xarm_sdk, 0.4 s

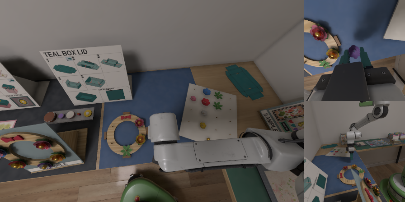R 553 217 68, 0 0 -100, 47 -88 0, 34. Base. Head 29 66. Camera 495 223 575, 36 20 -91, 48 -88 0
arm.set_servo_cartesian([553.1, 217.4, 67.5, 179.8, -0.1, 27.8])
arm.set_gripper_position(308)
base.move(0.0, 0.0, 0.0)
head.move(28.5, 65.8)

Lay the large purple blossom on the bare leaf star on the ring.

arm.set_servo_cartesian([473.8, 282.4, 67.1, 180.0, 0.0, 31.0])
arm.set_gripper_position(297)
base.move(0.0, -0.1, 0.0)
